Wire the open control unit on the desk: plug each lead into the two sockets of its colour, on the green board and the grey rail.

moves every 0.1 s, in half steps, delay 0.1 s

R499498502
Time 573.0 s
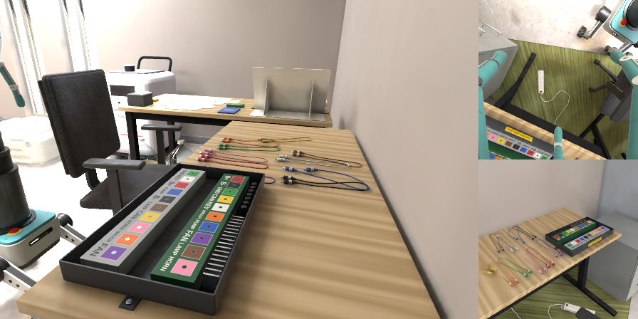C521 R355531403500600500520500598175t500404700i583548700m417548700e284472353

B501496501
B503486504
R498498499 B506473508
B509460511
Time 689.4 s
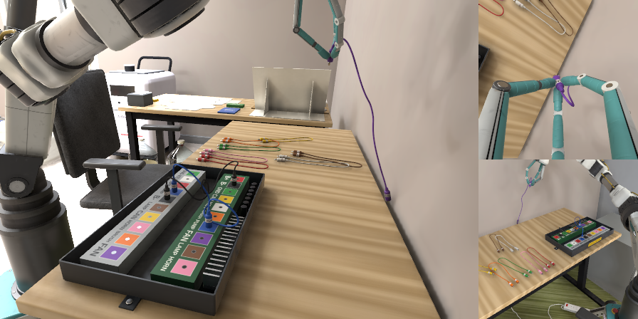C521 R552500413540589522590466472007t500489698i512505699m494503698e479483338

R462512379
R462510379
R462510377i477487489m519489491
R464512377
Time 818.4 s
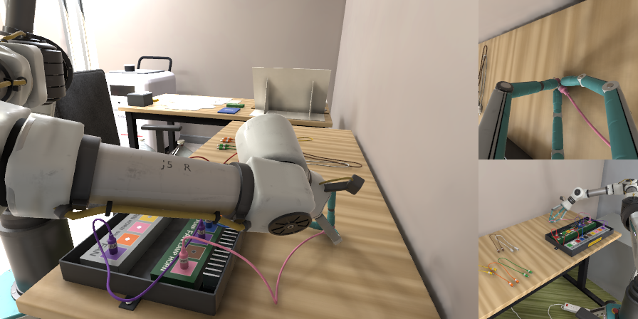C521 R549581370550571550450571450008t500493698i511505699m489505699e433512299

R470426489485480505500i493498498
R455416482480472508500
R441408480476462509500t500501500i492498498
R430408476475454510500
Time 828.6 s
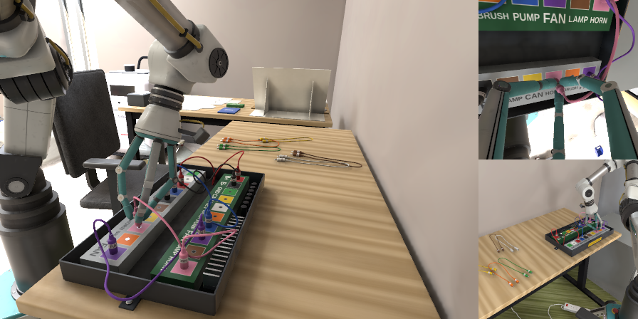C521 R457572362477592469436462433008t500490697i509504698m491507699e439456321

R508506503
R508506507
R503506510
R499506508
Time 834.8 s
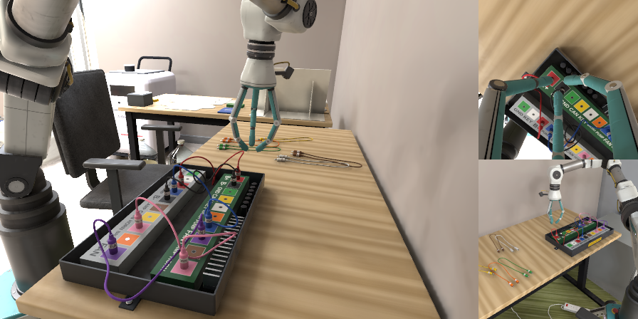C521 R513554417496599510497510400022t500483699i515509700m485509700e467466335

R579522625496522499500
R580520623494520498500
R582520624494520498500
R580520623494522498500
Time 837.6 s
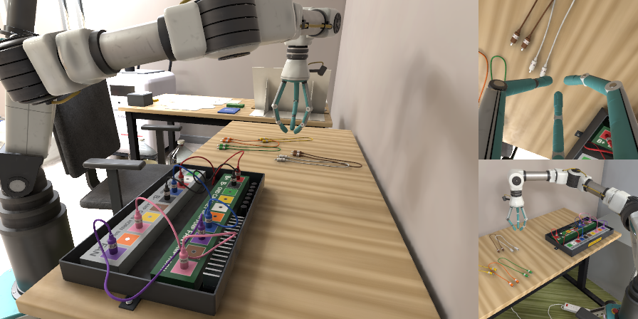C521 R542554459502600505469505405022t500483699i515509700m485509700e497489379

R446424388499492502500e456472377
R447432386499492502500e454490378
R443440383499492502500
R441454378499490502500
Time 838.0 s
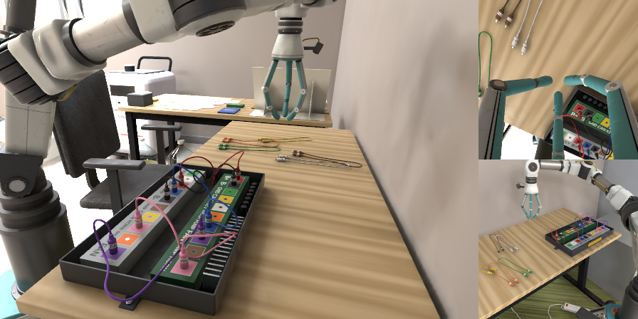C521 R532539438502600506473506404022t500483699i515509700m485509700e489482358

R440462373499490502500
R437470370499490502500
R437472370499490502500e428548384
R437474370500490500500e429560395
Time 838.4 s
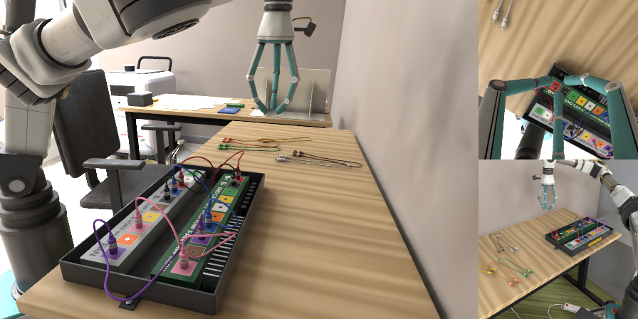C521 R521531414502600507479507402022t500483699i515509700m485509700e479484337

R442474376500492500500
R456480406499494502500
R472488441
R484494467
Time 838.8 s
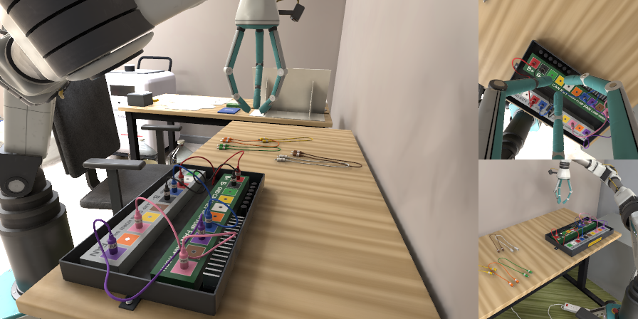C521 R510526392502600509484509402022t500483699i515509700m485509700e467494321

R486496472497498501500
R486494472
R486494472498498499500
R488494473500498500500
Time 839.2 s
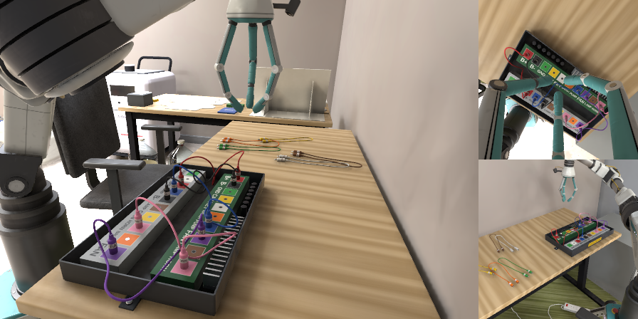C521 R507525385501600508486508401022t500483699i515509700m485509700e464496317

R488496473500498500500
R486496472500496500500
R486496474
R487494476e462498476
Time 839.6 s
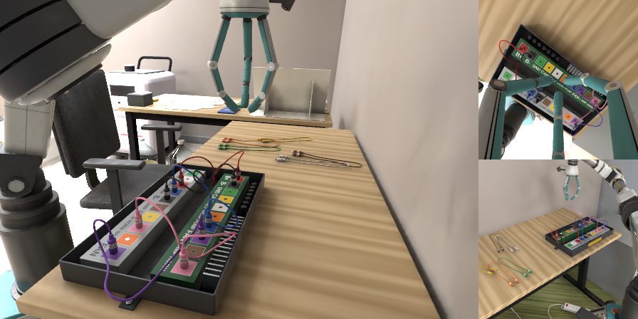C521 R504523380501600508487508401022t500483699i515509700m485509700e460497314

R487496476499498502500e458492475
R488496475e458494475
R486494472500498500500e458500475
R487494470500498500500e464510477
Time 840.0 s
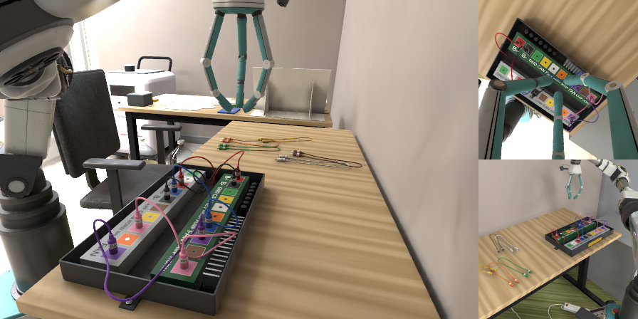C521 R502522375501600508489508401022t500483699i515509700m485509700e453493310

R488496475e471514481
R491496478e472516482
R490492475500498500500e472518482
R483488458500496500500e447500475
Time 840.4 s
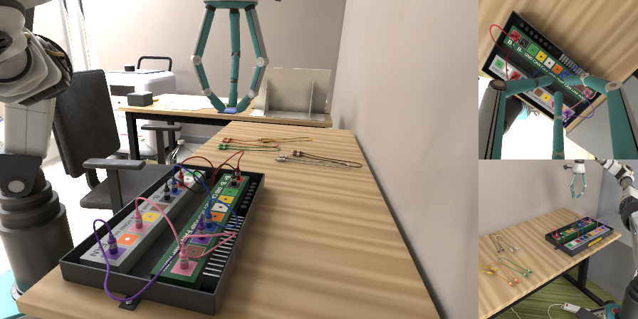C521 R499521369501600508490508401022t500483699i515509700m485509700e446491307

R474486440500494500500e409470470
R471486437e388444474
R474486448e392440481
R483490469500498500500e420452491
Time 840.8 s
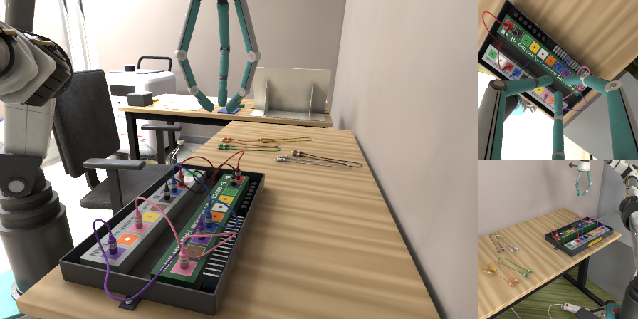C521 R494519359501600509493509401022t500483699i515509700m485509700e435488303

R494496487e453476494
hold
hold
hold
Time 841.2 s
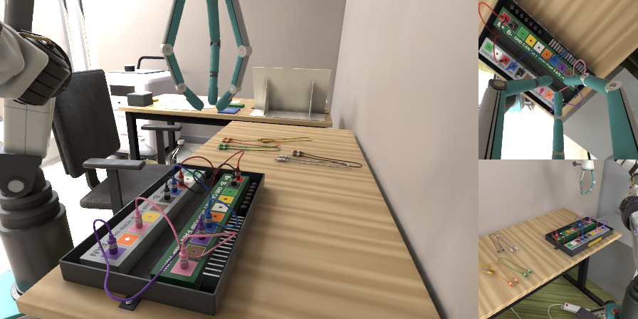C521 R492518355501600509494509401022t500483699i515509700m485509700e427482302

hold
hold
hold
R503498503
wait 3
R505514510e479492499
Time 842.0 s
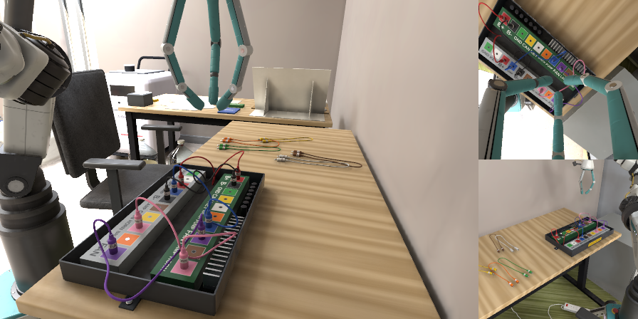C521 R492518355501600509494509401022t500483699i515509700m485509700e427482302

R509532518498502499500e482494498
R514560528e489504496
R518586540497502501500
R524610553499504502500
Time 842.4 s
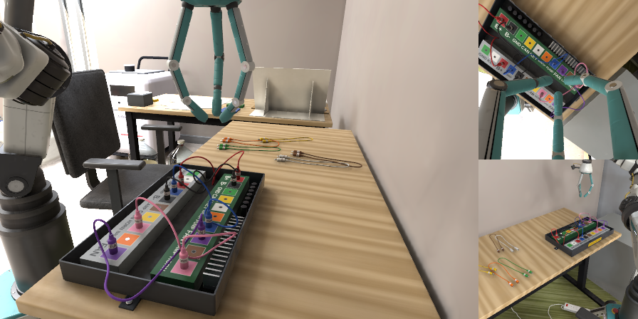C521 R494525358501600508493508401022t500483699i515509700m485509700e427481303

R530620566500506500500
R537606581498506499500
R542582593498506499500
R542552593498506499500e598590523
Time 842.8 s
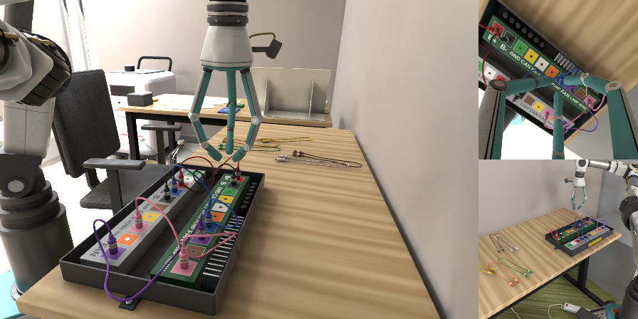C521 R499544369501600507489507401022t500483699i515509700m485509700e436488303

R536526580e604622536
R531510568500506500500
R530506566e586612557
R529506567497506501500e569562556
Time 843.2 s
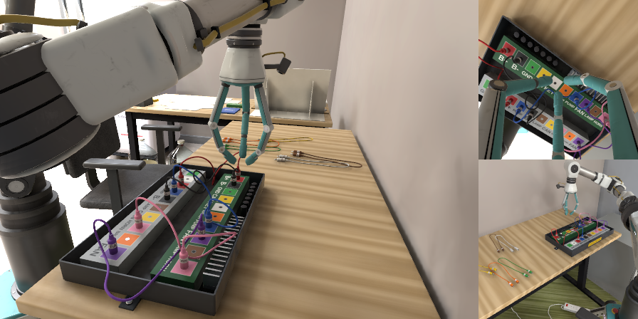C521 R505550382501600507486507401022t500483699i515509700m485509700e457512311

R529504574497506501500e557518549
R532502577498506499500e551494548
R536502580498506499500e547488546
R542504593498506499500e555488560
